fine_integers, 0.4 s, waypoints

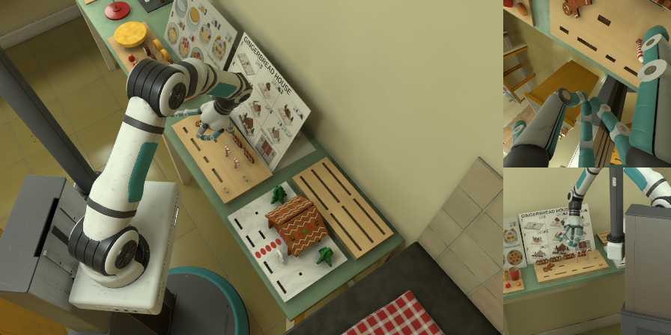R 155 502 183, -54 -9 -84, 15 -99 0, 5, tips 0 -11 146, 109 -35 133, 8 8 149, -6 5 148, -111 -36 131. Base. Camera 463 -302 1370, -9 50 -86, 99 9 -6
15514,50207,18262,29574,2260,-8821,473,0,-1148,14623,10888,-3504,13263,840,823,14886,-571,538,14827,-11084,-3583,13116,0,0,0

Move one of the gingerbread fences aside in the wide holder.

15508,54361,16218,28199,8185,-6728,1549,0,-1569,14631,11268,-3607,12892,940,1323,14686,-933,1262,14661,-11385,-3652,12796,55,-11,0
